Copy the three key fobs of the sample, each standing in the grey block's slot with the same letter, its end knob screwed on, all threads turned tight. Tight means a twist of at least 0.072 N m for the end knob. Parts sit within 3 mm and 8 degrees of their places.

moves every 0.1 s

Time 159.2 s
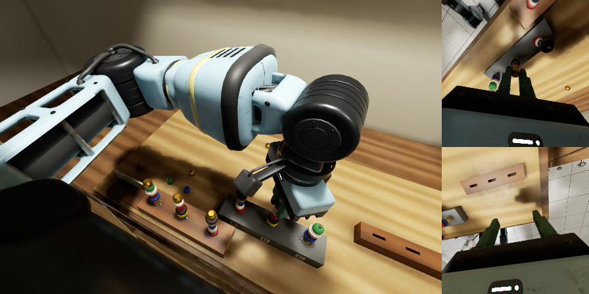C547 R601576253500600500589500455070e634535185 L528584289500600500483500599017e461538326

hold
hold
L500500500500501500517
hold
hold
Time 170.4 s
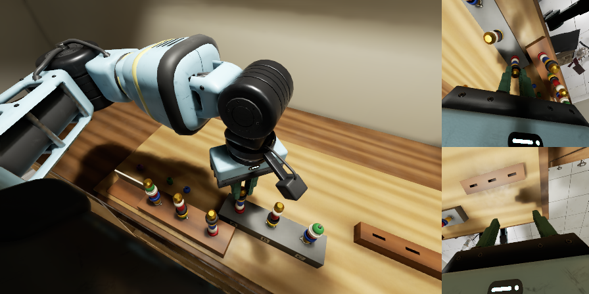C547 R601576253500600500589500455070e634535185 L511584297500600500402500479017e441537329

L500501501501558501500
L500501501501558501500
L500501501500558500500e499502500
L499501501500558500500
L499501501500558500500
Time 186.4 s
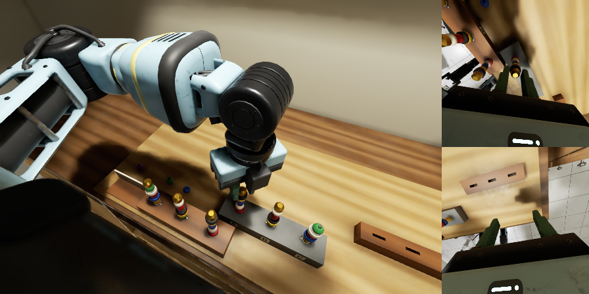C547 R601576253500600500589500455070e634535185 L512584297500600501589500546025e441531328

L500499500499469500475
L500500500500494500500
L500500500501519500500
L500500500500540500500e500501500
L500500500500553500500
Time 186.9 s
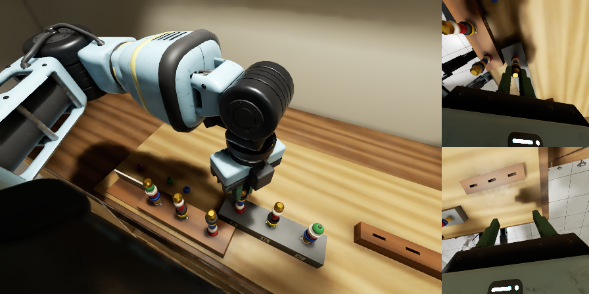C547 R601576253500600500589500455070e634535185 L512584297500600500586500551017e441531328

L500500500500559500500
L500500500500560501500e502503500
L500500501501559501500
L500500500501559500500
L500500500500559500500
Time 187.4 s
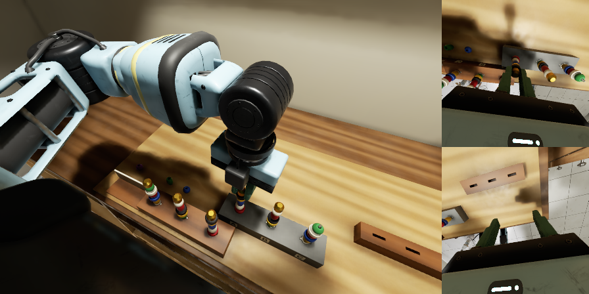C547 R601576253500600500589500455070e634535185 L512584297500600500585500447017e441534329

L500500500500559501500e501501500
L500500500500560501500
L500500500501560501500
L500500500501559500500
L500500501500559500500e499500500
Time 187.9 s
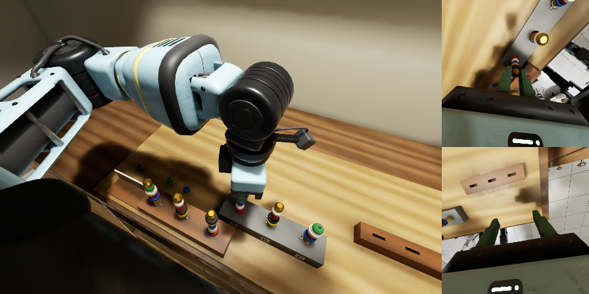C547 R601576253500600500589500455070e634535185 L512584297500600500491500400017e441536329

L500500501500559501500
L500500500501560501500
L500500500501560500500
L500500500501559500500
L500500500500559500500e500501500
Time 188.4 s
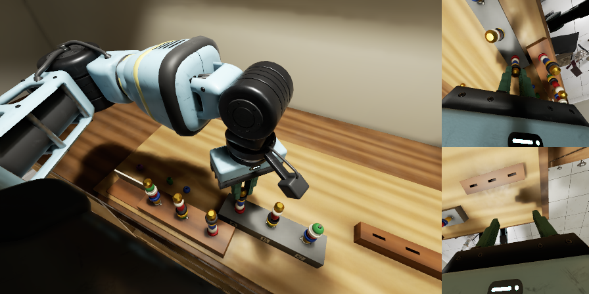C547 R601576253500600500589500455070e635535185 L512584297500600500403500474017e441538329

L500500500500559500500
L500500500500560500500
L500500500501560500500e500501500
L500500500501559501500
L500500500500559501500
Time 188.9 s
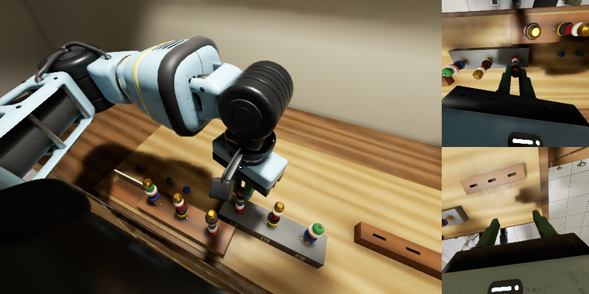C547 R601576253500600500589500455070e634535185 L512584297500600500434500575017e442538329

L500500500500559501500
L500500500500557500500e499499500
L500500500500547500500
L500500500500534500500
L500500500500519500500
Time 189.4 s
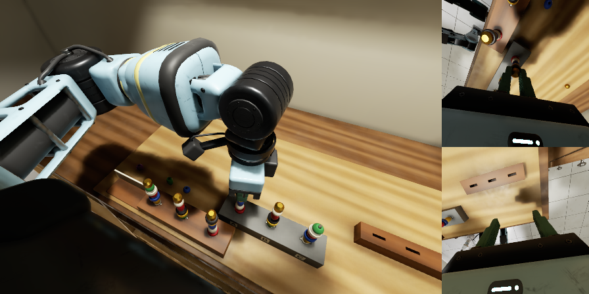C547 R601576253500600500589500455070e634535185 L512584297500600500515500599017e442539329

hold
hold
hold
L500500501501488500510
L500500501500474500508
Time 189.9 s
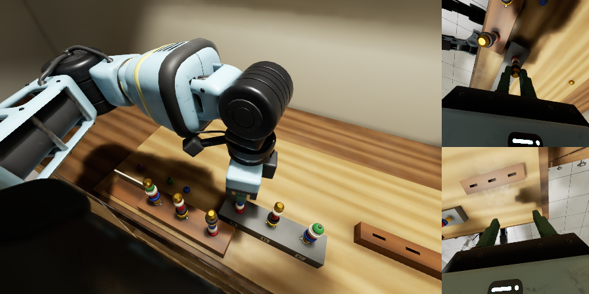C547 R601576253500600500589500455070e634535185 L512584298500600500519500598026e442540329

L500500500500460500500
L500500500500450500500
L500500500500445499500e499496500
L500500500500443499500
L500500500500443500500
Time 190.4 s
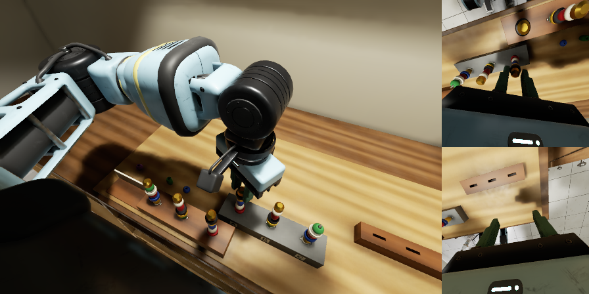C547 R601576253500600500589500455070e634535185 L512584298500600500434500575025e441538329

L500500499500443500500
L500500499500443499500e499495500
L500500500500443499500
L500500500499443499500
L500500500499443500500
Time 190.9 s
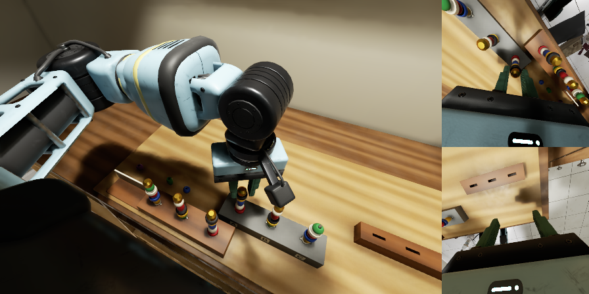C547 R601576253500600500589500455070e634535185 L512584297500600500402500479025e441538329

L500500500500443500500e500495500
L500500500500444500500
L500500500500444499500
L500500500500443499500e499496500
L500500500500443500500
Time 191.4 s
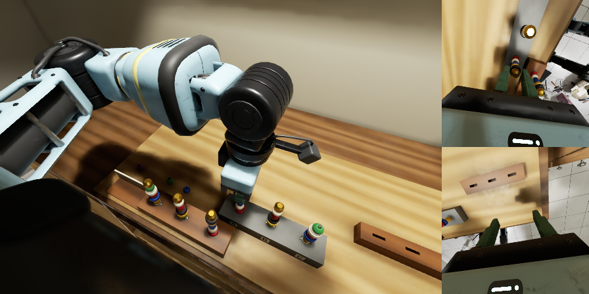C547 R601576253500600500589500455070e634535185 L512585297500600500471500404025e441536329

L500499500499443500500
L500500500500443499500
L500500500500445499500e498495500
L500500500500455500500
L500500500500469500475
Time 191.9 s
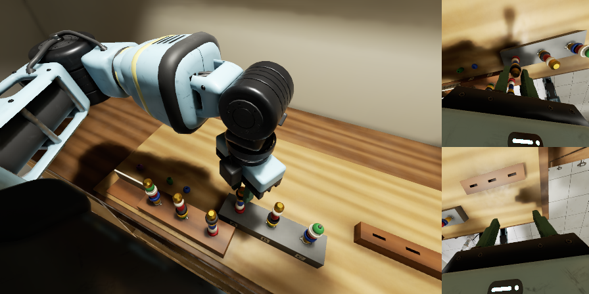C547 R601576253500600500589500455070e634535185 L512584297500600500559500419025e441534329

L500500500500494500500
L500500500500517500500
L500500500500537500500
L500500500500549500500e499501500
L500500500500553501500
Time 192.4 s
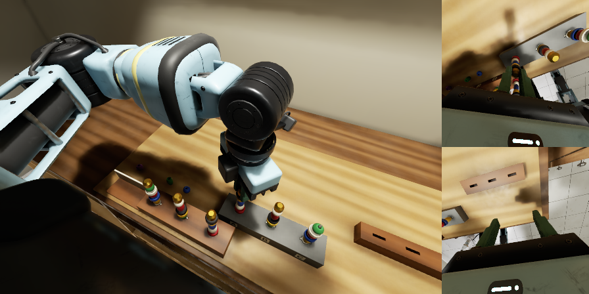C547 R601576253500600500589500455070e634535185 L512584297500600500532500405016e441535329

L500500500500554501500
L500500500500554501500
L500500500500554500500e500501500
L500500500500554500500
L500500500500554500500
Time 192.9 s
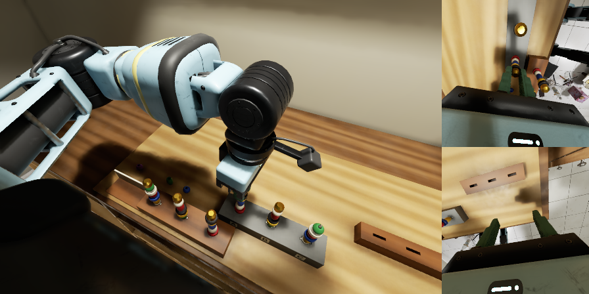C547 R600576253500600500589500455070e634535185 L512584297500600500437500423016e441536329

L500500500501554501500
L500500500501553501500e501501500
L500500500500547500500
L500500501500539500500
L500500501500531500500
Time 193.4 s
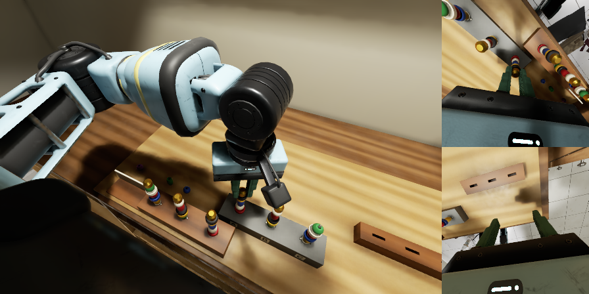C547 R601576253500600500589500455070e634535185 L512585298500600500400500501016e442538329

L500500500500525500500
L500500500500521500500
L500500500501521500500
L500500500501521500500e500496500
L500500500500520500500
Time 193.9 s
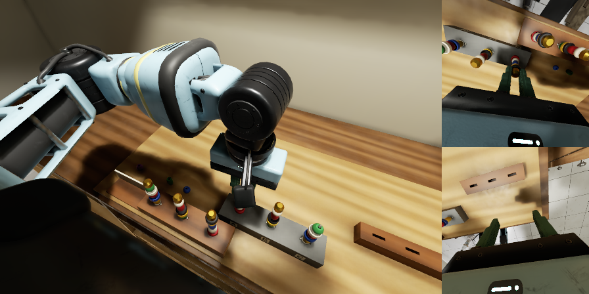C547 R601576253500600500589500455070e634535185 L512585298500600500410500543016e442538329

L500499500500515500500
L500499500500510501500
L500499500500508501500
L500500500500507500500
L499500500500507500500
